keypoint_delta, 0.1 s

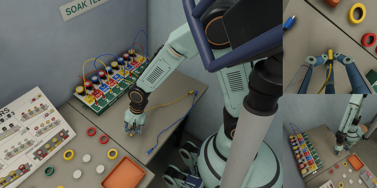R -62 759 426, -18 98 -11, -82 -9 57, 0, tips 0 -5 145, 6 4 146, -4 3 146. Base. Camera 781, -2 76 65, 100 3 0

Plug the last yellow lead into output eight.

R489502494557505497498504541t500525482i470482471m532481469 B500500500
